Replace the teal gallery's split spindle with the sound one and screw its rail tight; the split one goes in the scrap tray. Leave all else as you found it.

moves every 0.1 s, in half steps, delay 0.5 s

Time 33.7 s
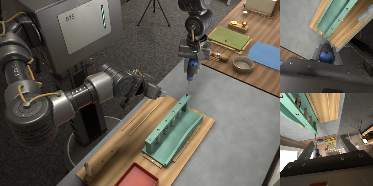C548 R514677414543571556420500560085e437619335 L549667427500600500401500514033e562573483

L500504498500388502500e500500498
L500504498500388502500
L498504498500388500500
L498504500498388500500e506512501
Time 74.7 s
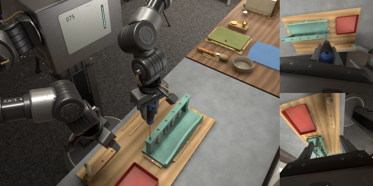C548 R471685360519595524421500561085e401605326 L507667374501600499428500430032e522582433

L499510494500396502500e500508498
L500510498498394502500e504508498
L502510498498392502500e506506499
L503510496500392502500e502506500
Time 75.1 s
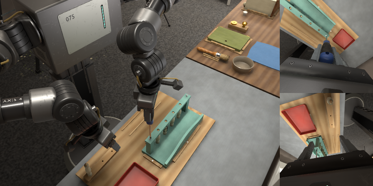C548 R471685360519595524421500561085e401605326 L506667374501600500486500401032e522583433

L506510497500394504500e502508496
L502510500500394502500e504508498
L502510500500394502500e504506500
L502510500500402502500e504508498
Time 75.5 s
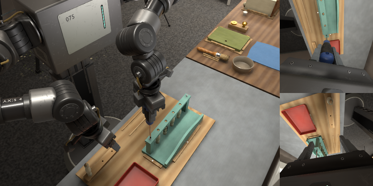C548 R471685360519595524421500561085e401605326 L506667373501600500559499419032e521584432

L500510502500438502500e506510497
L498510502500474502500
hold
hold
